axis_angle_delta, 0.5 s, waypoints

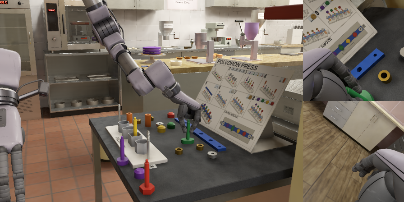R 620 59 124, 0 0 -100, 100 0 0, 96, tips 15 -12 123, 26 105 124, 5 106 125, -16 106 122, -40 102 103. L 317 580 52, 0 0 -100, -16 -99 0, 6, tips 15 -33 125, 21 -53 126, 5 -53 125, -11 -40 65, -27 -38 59. Base. Camera 1143 117 397, -90 35 -25, 37 93 0

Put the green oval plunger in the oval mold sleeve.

right position: 0.0 0.0 0.0
left position: -0.2 -0.4 1.2; rotation: 0.19 -0.20 0.96 0.7; gripper: 0.0; thumb: 0.2 -1.5 -0.5; index: -0.1 1.0 -0.4; middle: 0.0 0.5 -0.3; ring: 0.0 0.0 -0.5; little: 0.0 0.0 -0.5
base: 0.0 0.0 0.0
